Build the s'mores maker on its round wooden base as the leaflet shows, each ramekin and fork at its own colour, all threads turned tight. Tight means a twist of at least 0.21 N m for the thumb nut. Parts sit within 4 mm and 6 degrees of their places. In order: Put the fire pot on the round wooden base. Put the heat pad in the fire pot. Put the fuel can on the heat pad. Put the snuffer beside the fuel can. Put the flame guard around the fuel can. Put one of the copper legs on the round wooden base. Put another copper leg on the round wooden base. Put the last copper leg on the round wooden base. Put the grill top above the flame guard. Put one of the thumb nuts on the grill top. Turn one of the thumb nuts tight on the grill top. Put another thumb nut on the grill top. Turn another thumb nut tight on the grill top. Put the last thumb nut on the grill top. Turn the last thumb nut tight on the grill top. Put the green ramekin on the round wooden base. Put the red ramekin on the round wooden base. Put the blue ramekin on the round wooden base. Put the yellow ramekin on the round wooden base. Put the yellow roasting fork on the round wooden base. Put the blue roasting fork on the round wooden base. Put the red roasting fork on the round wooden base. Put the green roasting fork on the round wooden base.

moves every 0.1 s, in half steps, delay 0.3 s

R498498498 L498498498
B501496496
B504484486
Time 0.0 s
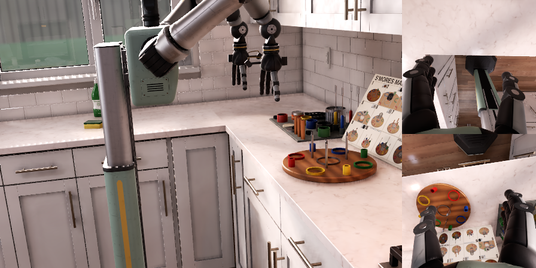C515 R564584686500600501491499600126t500425645i523574647m500574647r477574647e534491620 L543587771501600500510500400126t500576645i523426647m500426647r477426647e495495824

B507469473
B509457462
B510449454
B511446451
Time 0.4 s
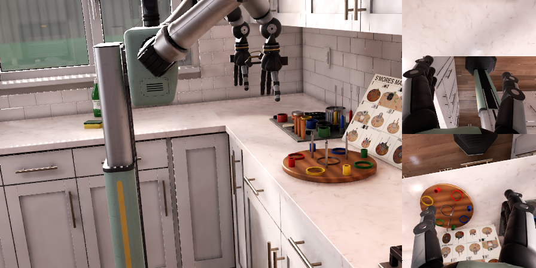C515 R565584680500600499494501600126t500425645i523574647m500574647r477574647e533491615 L546588766501600499507499400126t500576645i523426647m500426647r477426647e498495821

B511449455
B509457461
B506469471
R495496515 B503483483
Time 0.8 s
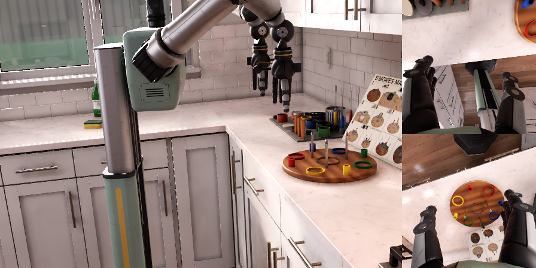C515 R568585637500600501508499600126t500425645i523574647m500574647r477574647e526491582 L561587725500600501493501400126t500576645i523426647m500426647r477426647e520494791

hold
hold
hold
hold
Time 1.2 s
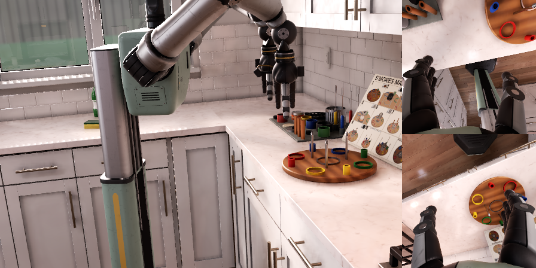C515 R565584617500600501515499599126t500425645i523574647m500574647r477574647e520491562 L565587705500600500485501401126t500576645i523426647m500426647r477426647e531495771

hold
hold
hold
hold
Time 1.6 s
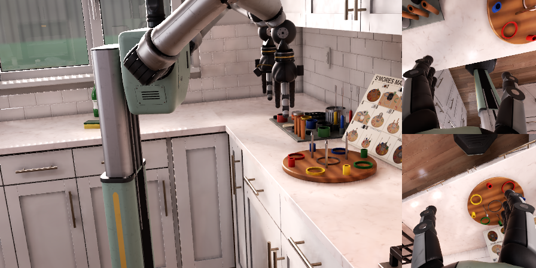C515 R565584620500600500515500599126t500425645i523574647m500574647r477574647e520491562 L565588708500600500486500401126t500576645i523426647m500426647r477426647e531495770

hold
hold
E509500
E532499
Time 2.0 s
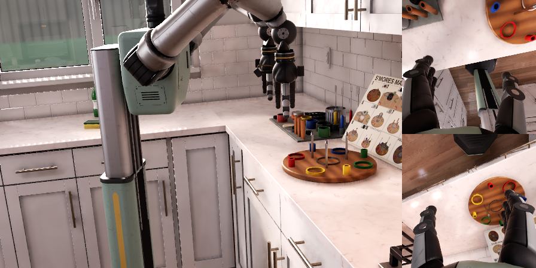C515 R565584618500600501515499599126t500425645i523574647m500574647r477574647e520491562 L565587707500600500486500401126t500576645i523426647m500426647r477426647e531495770

E563499
E587499
E591499
E574499
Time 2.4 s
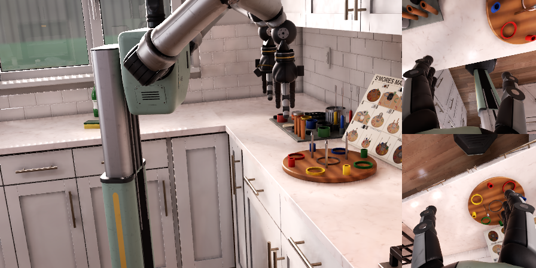C515 R565584619500600500515500599126t500425645i523574647m500574647r477574647e520491562 L565587707500600500486500401126t500576645i523426647m500426647r477426647e531495770

hold
hold
hold
hold
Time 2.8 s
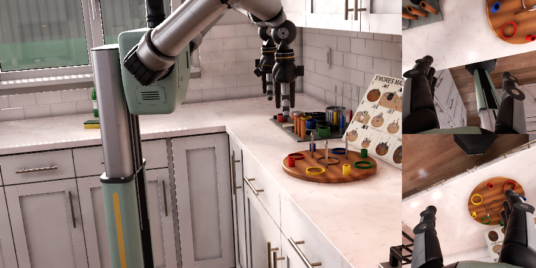C515 R565584619500600500515500599126t500425645i523574647m500574647r477574647e520491562 L565587707500600500486500401126t500576645i523426647m500426647r477426647e531495770

hold
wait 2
R484498481 L503502505501478498500t500497500i500503500m500503500r500503500
R469500461 L507504512501456498500t500494500i500506500m500506500r500506500
R452500438 L511506515501440496500t500491500i500509500m500509500r500509500
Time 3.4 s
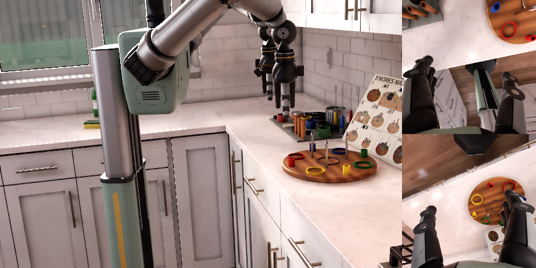C515 R565584619500600500515500599126t500425645i523574647m500574647r477574647e520491562 L565587707500600500486500401126t500576645i523426647m500426647r477426647e531495770

R440500420 L514506518501428496500t500490500i500510500m500510500r500510500
R435504415e434512427 L517508521503420497500t500490500i500510500m500510500r500510500e504508501
R435508415e431516430 L519508522503416497500t500492500i500511500m500511500r500511500e507504496
R435512415e429528430 L521510524505412495500t500494500i500509500m500509500r500509500e512506495
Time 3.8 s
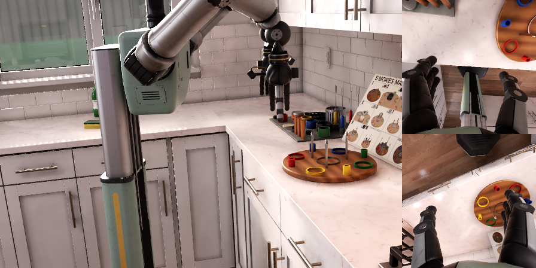C515 R558584609500600500515499599126t500425645i523574647m500574647r477574647e514492554 L568589710502600500522500402116t500568645i523434647m500434647r477434647e531497772

R437518417e428536434 L520512526505412495500t500494500i500504500m500504500r500504500e514508493
R437522417e425544437 L523512524505414497500i500499500m500499500r500499500e515508489
R437526417e423554441 L523510523505414497500t500497501i500504500m500504500r500504500
R438530420e423562447 L521510522506414500500t500503499i500501500m500501500r500501500
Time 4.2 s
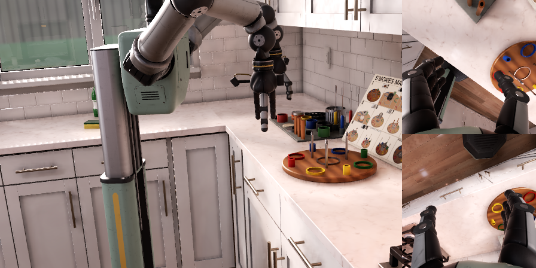C515 R544587590501600501515499599126t500425645i523574647m500574647r477574647e498496537 L573591715503600505576501436095t500559646i523446647m500446647r477446647e532499772

R438532422e421566455 L521510524506414500500t500500499i500502500m500502500r500502500
R443534427e420550467 L519510522504416499500t500498499e515500483
R455530443e434528483 L517510521504422501500t500487500i500506500m500506500r500506500e511494482
R477514471e470508494 L511504513502450501500t500497500i500500499m500500499r500500499e510496486
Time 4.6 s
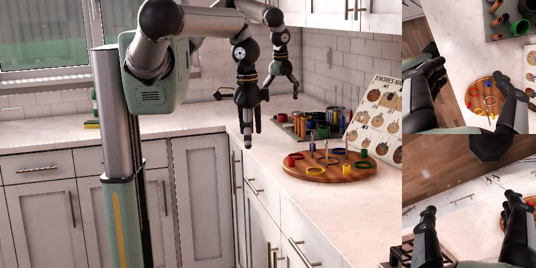C515 R531593572501600501515499599126t500425645i523574647m500574647r477574647e480509523 L578594721499600509600501496092t500558646i523448647m500448647r477448647e535501770

R492502492e498496501 L504502507502480499500i500499500m500499500r500499500
hold
R499498502
hold
